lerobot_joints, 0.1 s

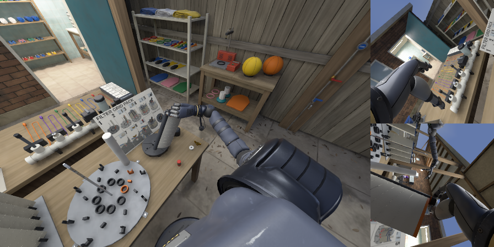R joints 8 33 12 85 126 -69 -144, 564 -314 1023, 89 42 -16, -31 84 45, 2, tips 15 43 121, 14 75 123, 6 45 63, -10 43 56, -22 42 51. L joints 62 39 -33 76 61 -53 -18, 750 290 1154, 50 -4 -87, -75 49 -45, 96, tips 15 12 123, 21 -106 124, 4 -106 125, -13 -107 122, -28 -104 102. Torso joints 750. Base. Head -40 46. Camera 112 -52 1463, 53 -45 -72, -64 -77 0
{"right_j1.pos": 8.1, "right_j2.pos": 33.3, "right_j3.pos": 11.7, "right_j4.pos": 85.2, "right_j5.pos": 125.8, "right_j6.pos": -69.2, "right_j7.pos": -144.4, "right_grip.pos": 2, "right_thumb_x.pos": 15.3, "right_thumb_y.pos": 43.0, "right_thumb_z.pos": 120.8, "right_index_x.pos": 14.5, "right_index_y.pos": 75.0, "right_index_z.pos": 123.1, "right_middle_x.pos": 6.5, "right_middle_y.pos": 44.6, "right_middle_z.pos": 63.1, "right_ring_x.pos": -9.9, "right_ring_y.pos": 42.6, "right_ring_z.pos": 55.8, "right_little_x.pos": -22.1, "right_little_y.pos": 41.5, "right_little_z.pos": 50.5, "left_j1.pos": 62.2, "left_j2.pos": 39.4, "left_j3.pos": -33.2, "left_j4.pos": 75.7, "left_j5.pos": 61.3, "left_j6.pos": -53.1, "left_j7.pos": -18.5, "left_grip.pos": 100, "left_thumb_x.pos": 15.0, "left_thumb_y.pos": 12.0, "left_thumb_z.pos": 123.1, "left_index_x.pos": 21.1, "left_index_y.pos": -105.7, "left_index_z.pos": 124.2, "left_middle_x.pos": 4.0, "left_middle_y.pos": -106.2, "left_middle_z.pos": 125.3, "left_ring_x.pos": -12.6, "left_ring_y.pos": -106.9, "left_ring_z.pos": 121.5, "left_little_x.pos": -28.2, "left_little_y.pos": -104.4, "left_little_z.pos": 102.2, "t1.pos": 750.1, "forward.pos": 0.0, "left.pos": 0.0, "turn_left.pos": 0.0, "pan.pos": -40.0, "tilt.pos": 46.0}

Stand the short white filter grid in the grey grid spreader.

{"right_j1.pos": 9.9, "right_j2.pos": 34.4, "right_j3.pos": 10.3, "right_j4.pos": 84.9, "right_j5.pos": 125.3, "right_j6.pos": -71.6, "right_j7.pos": -145.0, "right_grip.pos": 0, "right_thumb_x.pos": 22.5, "right_thumb_y.pos": 77.9, "right_thumb_z.pos": 97.2, "right_index_x.pos": 28.7, "right_index_y.pos": 11.7, "right_index_z.pos": 82.6, "right_middle_x.pos": 6.5, "right_middle_y.pos": 44.7, "right_middle_z.pos": 63.0, "right_ring_x.pos": -10.0, "right_ring_y.pos": 42.7, "right_ring_z.pos": 55.7, "right_little_x.pos": -21.8, "right_little_y.pos": 41.6, "right_little_z.pos": 50.4, "left_j1.pos": 62.2, "left_j2.pos": 39.5, "left_j3.pos": -33.2, "left_j4.pos": 75.7, "left_j5.pos": 61.3, "left_j6.pos": -53.1, "left_j7.pos": -18.4, "left_grip.pos": 100, "left_thumb_x.pos": 15.0, "left_thumb_y.pos": 12.0, "left_thumb_z.pos": 123.1, "left_index_x.pos": 21.1, "left_index_y.pos": -105.6, "left_index_z.pos": 124.2, "left_middle_x.pos": 4.0, "left_middle_y.pos": -106.2, "left_middle_z.pos": 125.3, "left_ring_x.pos": -12.6, "left_ring_y.pos": -106.9, "left_ring_z.pos": 121.5, "left_little_x.pos": -28.2, "left_little_y.pos": -104.4, "left_little_z.pos": 102.2, "t1.pos": 750.2, "forward.pos": 0.0, "left.pos": 0.0, "turn_left.pos": 0.0, "pan.pos": -40.0, "tilt.pos": 46.0}
